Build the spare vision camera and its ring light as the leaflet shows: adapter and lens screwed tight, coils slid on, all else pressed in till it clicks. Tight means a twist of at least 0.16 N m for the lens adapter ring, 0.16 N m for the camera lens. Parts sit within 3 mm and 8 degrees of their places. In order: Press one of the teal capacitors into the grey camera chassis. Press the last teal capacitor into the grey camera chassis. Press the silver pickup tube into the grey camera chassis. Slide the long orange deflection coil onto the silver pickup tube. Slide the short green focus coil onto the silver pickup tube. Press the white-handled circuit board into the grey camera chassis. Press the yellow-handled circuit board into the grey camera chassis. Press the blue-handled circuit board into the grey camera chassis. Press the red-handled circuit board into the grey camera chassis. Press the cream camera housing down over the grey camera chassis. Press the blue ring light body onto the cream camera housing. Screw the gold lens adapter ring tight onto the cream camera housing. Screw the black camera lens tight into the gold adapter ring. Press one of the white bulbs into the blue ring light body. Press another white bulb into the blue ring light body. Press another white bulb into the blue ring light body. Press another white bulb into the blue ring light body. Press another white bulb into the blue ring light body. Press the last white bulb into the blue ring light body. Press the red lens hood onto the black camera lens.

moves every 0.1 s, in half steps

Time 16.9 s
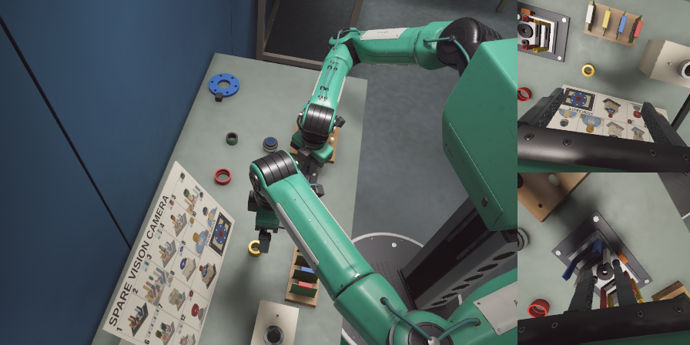C556 R545744420499600500574500433028e578704503 L514710354500600499486499401110e563646274

R512466597
R510478602
R510488602
R508494604
R510500602
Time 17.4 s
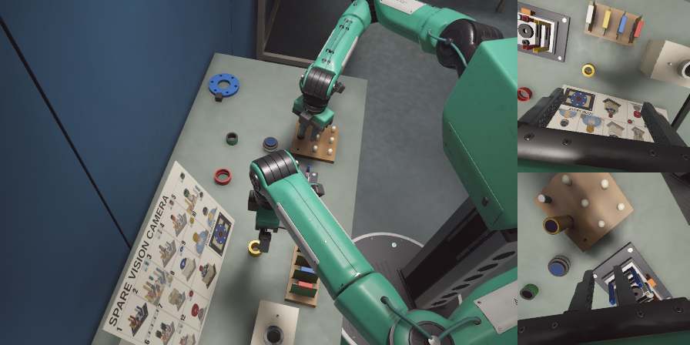C556 R547740447500600500574500433028e593679525 L514710354500600499486499401110e563646274

R510506602
R510512602
R510518600500502500500
R510528596
R507538592
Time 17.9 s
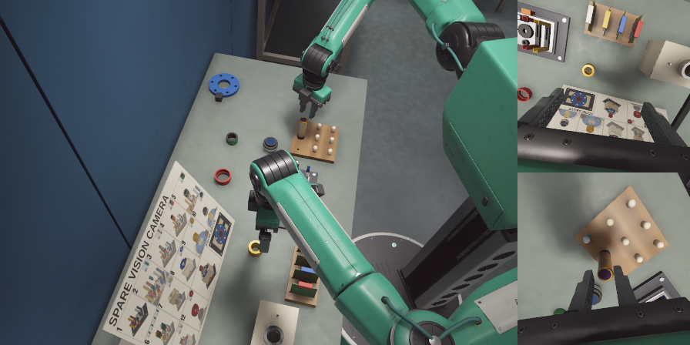C556 R550746474500600500573500432028e604647534 L514709354500600499486499401110e563646274

R507550568
R506558546
R504550522
R504532506
R504514498
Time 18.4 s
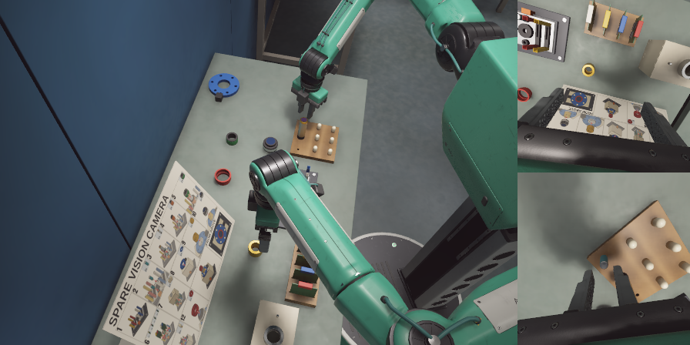C556 R550758483500600500573500432028e604647535 L514710354500600499486499401110e563646274

hold
hold
hold
R502522500
R504544500
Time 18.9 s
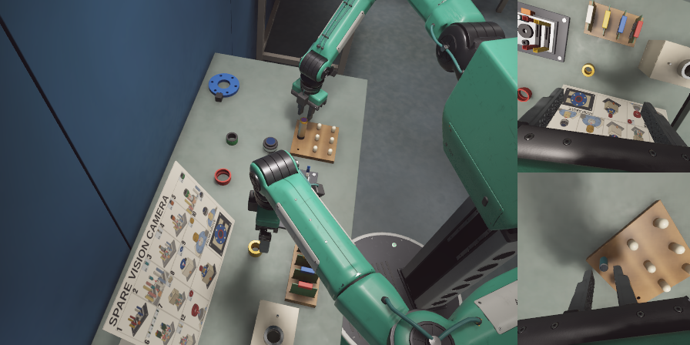C556 R550762483500600500573500432028e604649535 L514710354500600499486499401110e563646274

R504550500
R502538500
R502520498
hold
hold
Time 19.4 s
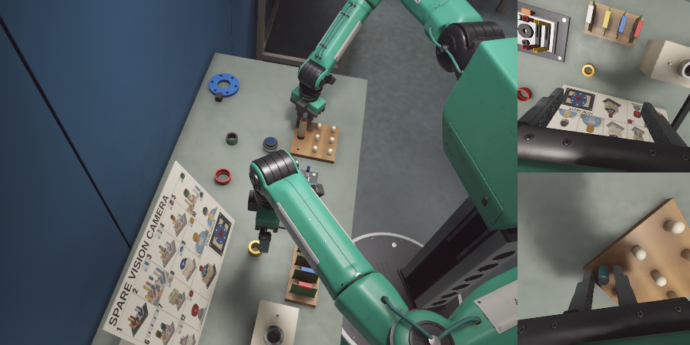C556 R551769483500600500573500432028e603657534 L514710354500600499486499401110e563646274

R502498500500500500472
R502498500
hold
hold
R502494498
R502472498
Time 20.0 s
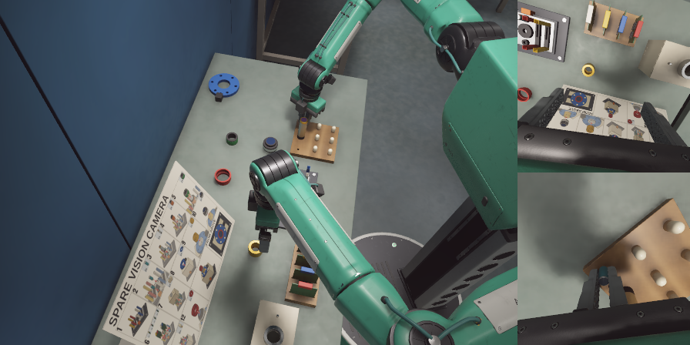C556 R550769483500600500573500432013e603656534 L514710354500600499486499401110e563646274

R502448498
R502420496
R501402490
R496396472
R490406451
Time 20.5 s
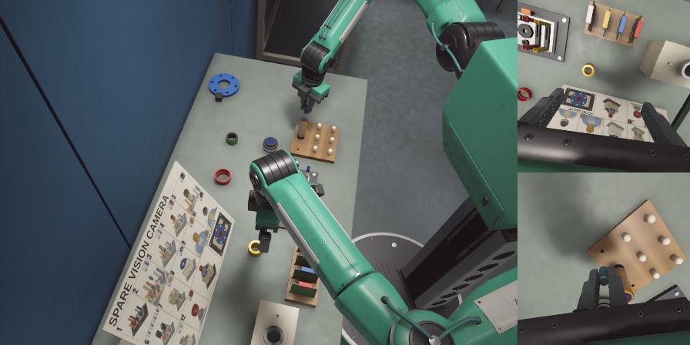C556 R550748480500600500573500432013e605641535 L514710354500600499486499401110e563646274

R482422429
R477438414
R472456402
R470472396e445656466
R469484394
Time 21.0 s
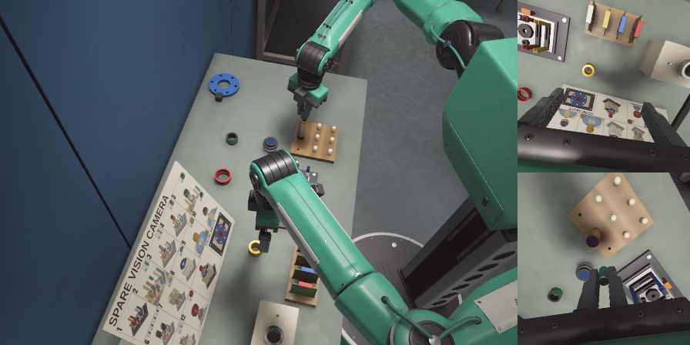C556 R543734458500600500573500432013e598664532 L514710354500600499486499401110e563646274

R469492392
R471504394
R471514392
R471524394
R472534402
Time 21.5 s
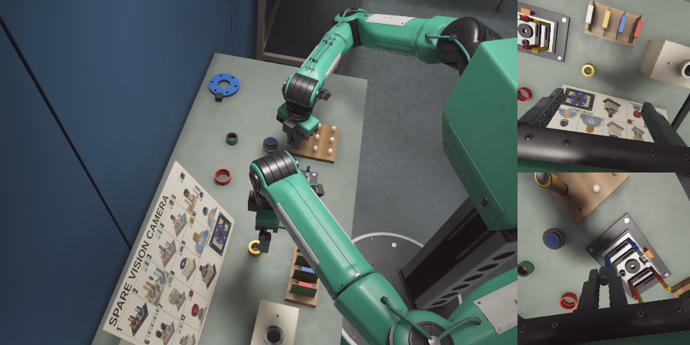C556 R534736430500600500573500432013e579695510 L514710354500600499486499401110e563646274

R477548410
R479562419
R485572443
R493576466
R499562486
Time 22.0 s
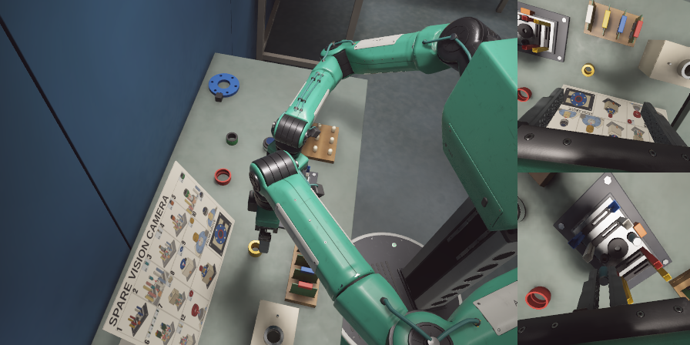C556 R529753412501600500573500432013e572708494 L514710354500600499486499401110e563646274

R502540498500500502500
R502518500
R502504500
hold
hold
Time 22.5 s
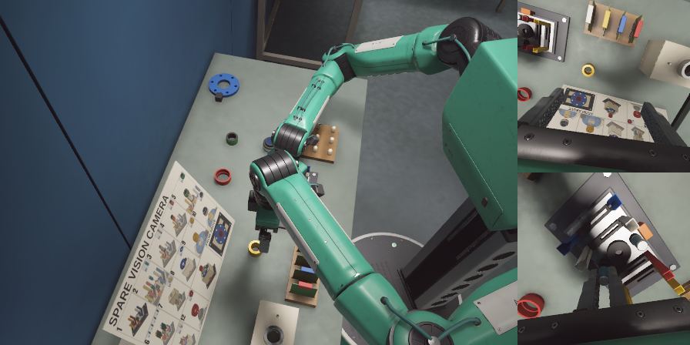C556 R529759412500600500573500432013e573710493 L514710354500600499486499401110e563646274

R502502500
R502506500498500500500
R502510500
R502512500
R504514498
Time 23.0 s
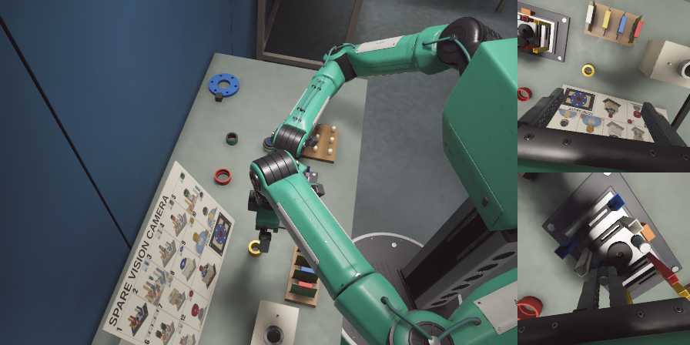C556 R529761412500600499573500432013e574710493 L514709354500600499486499401110e563646274

R502518498
R502520498
R502520498
hold
hold
R502504500
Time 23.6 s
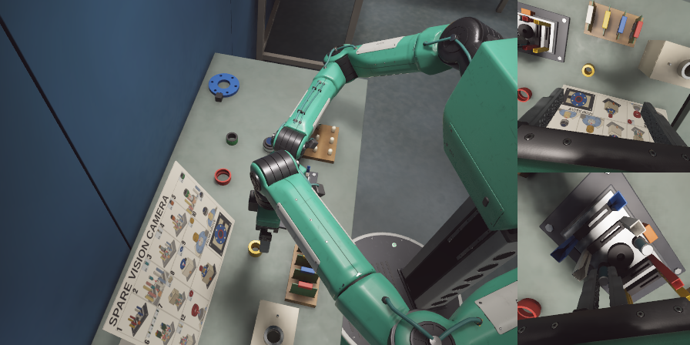C556 R529763412500600499574500432013e575711493 L515710354500600499486499401110e563646274

R502496500
R502494500
hold
hold
R502494498500500502510
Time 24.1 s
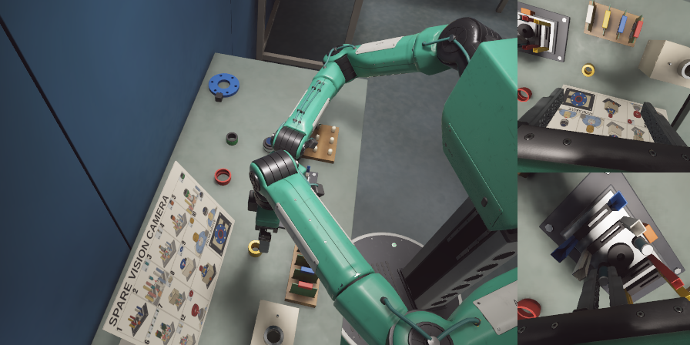C556 R529763412500600499573500432014e575711493 L514710354500600499486499401110e563646274

R502494498500500502509
hold
hold
R502486500
R504460500
R507438511502500500520
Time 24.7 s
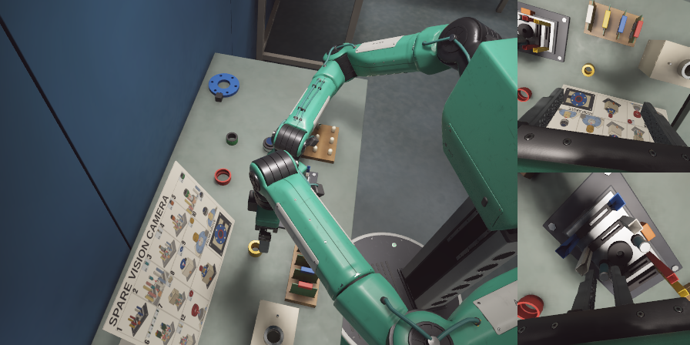C556 R529760412499600499573500432022e574710494 L514710354500600499486499401110e563646274

R515426533
R523432558
R529446580
R531462592
R534470596
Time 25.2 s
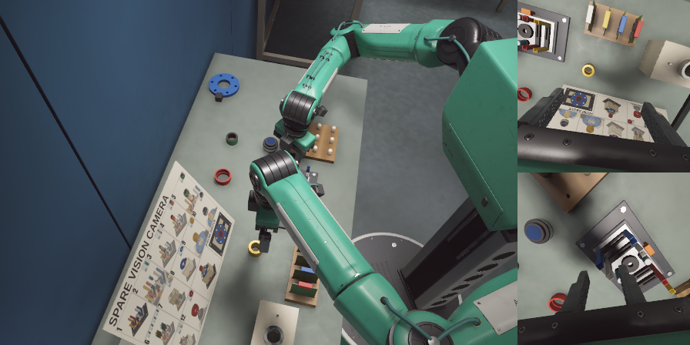C556 R534743429499600500573501432042e580698509 L514710354500600499486499401110e563646274

R534476596
R534480598
R534486598
R536492599
R534500596
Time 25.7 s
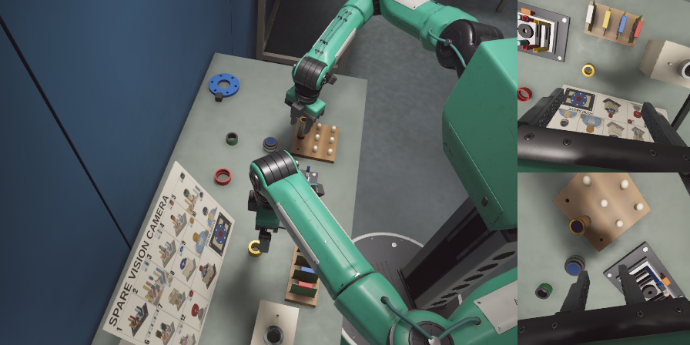C556 R543739455499600500573500432042e597670530 L514710354500600499486499401110e563646274

R529508584
R521516563
R515522535
R507518513
R504508506
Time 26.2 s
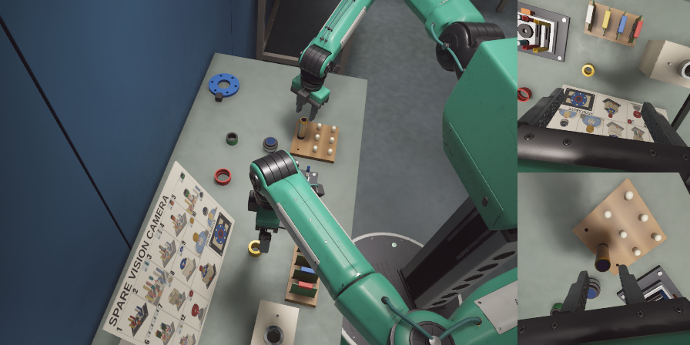C556 R547744469499600500574500432042e603651534 L514710354500600499486499401110e563646274

hold
hold
hold
R502516498
R500538498
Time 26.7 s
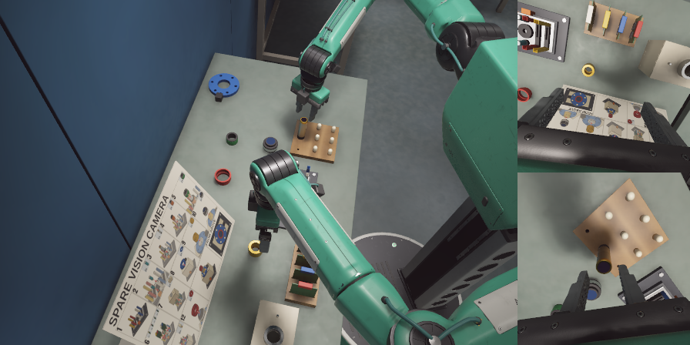C556 R547745470499600500573500432042e603652534 L514709354500600499486499401110e563646274

R502550498
R504552498
R502544500
R502530500
R502516498
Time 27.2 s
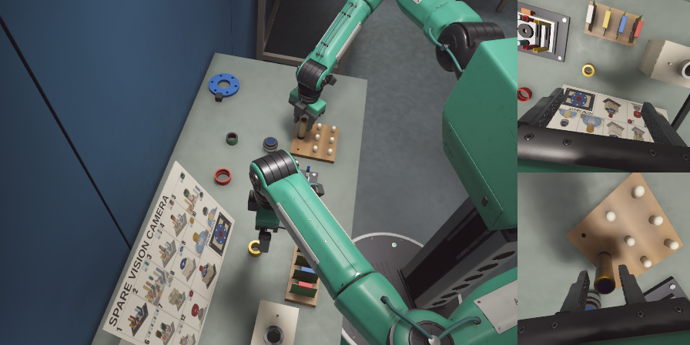C556 R547758470500600500573500432042e602661533 L514710354500600499486499401110e563646274

hold
hold
R504496500500500500460
R504496500500500498460
R502498498500500500464
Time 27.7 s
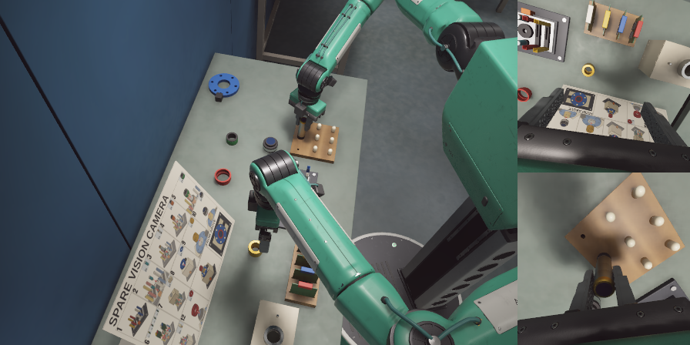C556 R547758470500600500574500432025e602662533 L514710354500600499486499401110e563646274

hold
R502494498
R502474498
R501450492
R498430472
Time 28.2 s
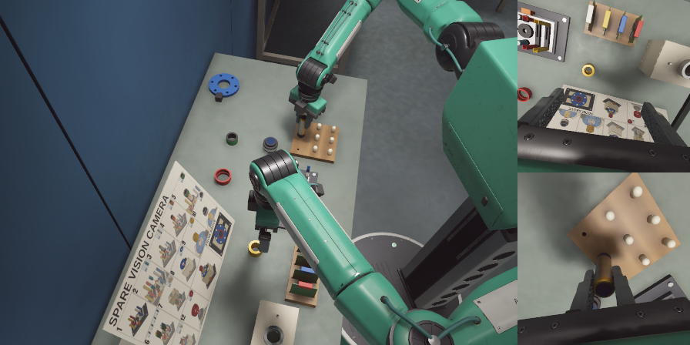C556 R547753469500600500573500432025e602659533 L514710354500600499486499401110e563646274

R494420448
R492422428
R489432419
R487444411
R484452405
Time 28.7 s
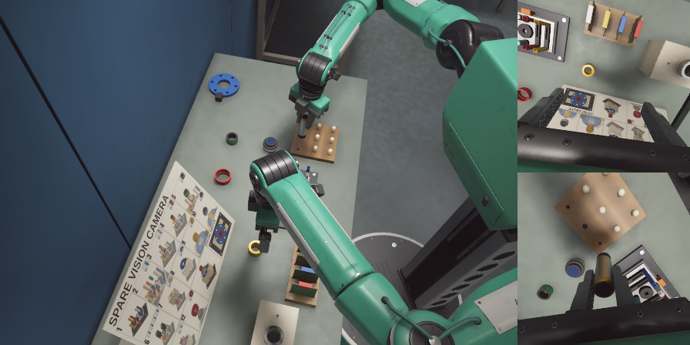C556 R544735451500600500573500432025e595673528 L514710354500600499486499401110e563646274

R484460399
R484470399
R483484395e413566413
R485500395e409528421
R486522403500500500500e422518426
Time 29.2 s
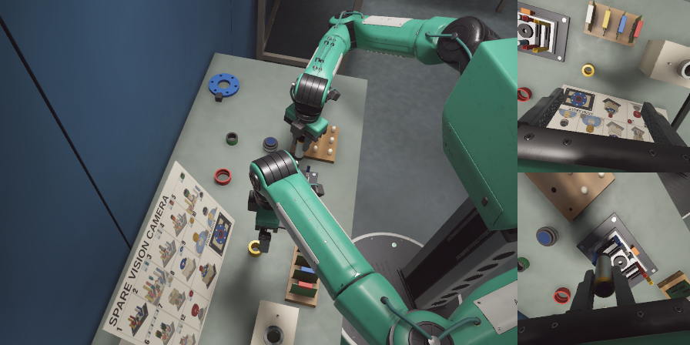C556 R539730424500600500573500432025e574693508 L514710354500600499486499401110e563646274

R487546415e448534430
R493564440e480540449
R497568466
R501556486
R504538496
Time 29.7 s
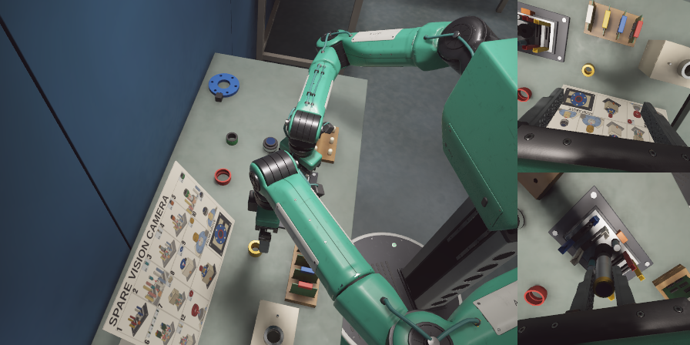C556 R537745410500600500573500432025e568701497 L514710354500600499486499401110e563646274

R502518498
R502506498
hold
hold
R504500500
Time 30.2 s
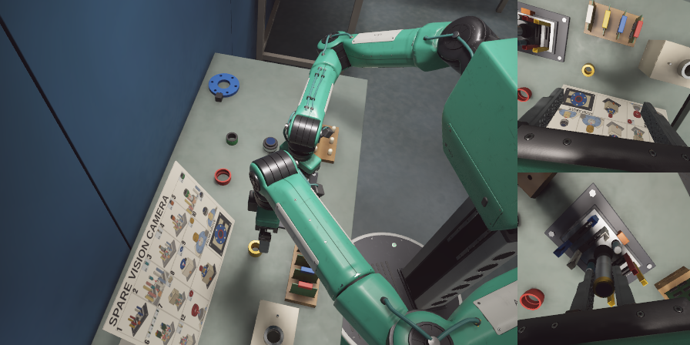C556 R537748410500600500573500432025e569702496 L514710354500600499486499401110e563646274

R504504502500500502500
R502510502
R502512500
R502516498
R502520498
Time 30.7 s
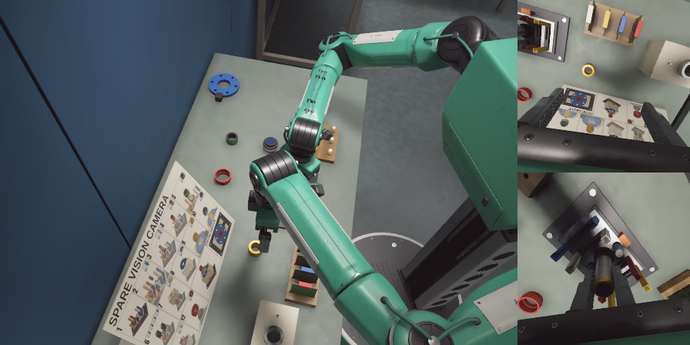C556 R537751410499600500573501432025e570703497 L514710354500600499486499401110e563646274

R502520498
R504518500
hold
R502516500
R504506500
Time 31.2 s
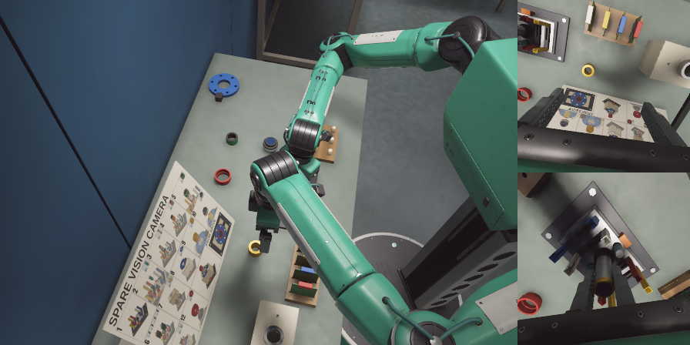C556 R537752410499600500573501432025e570703497 L515710354500600499486499401110e563646274

R504496500
R504494500
hold
hold
hold
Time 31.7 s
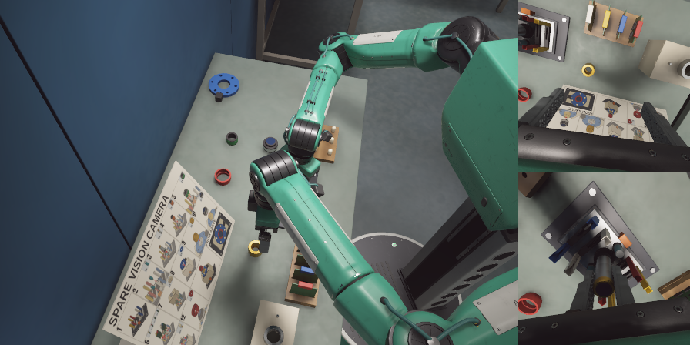C556 R537752410499600500573501432025e570703497 L514710354500600499486499401110e563646274

R504494500500500500511
hold
hold
R502498498
R500494498
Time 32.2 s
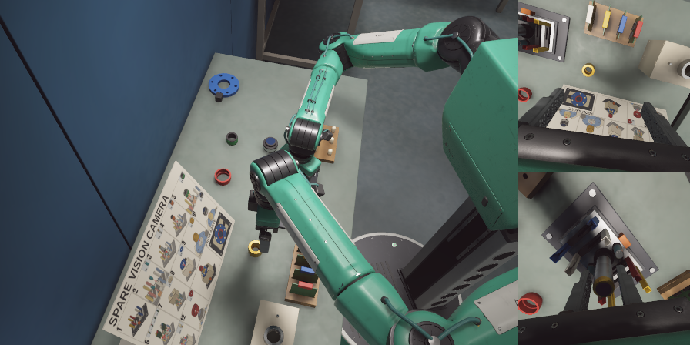C556 R537751410499600500573500432036e570703497 L514709354500600499486499401110e563646274

R502472498
R498448498
R470440502500498500500
R440448505500494500522
R412466507500492500500
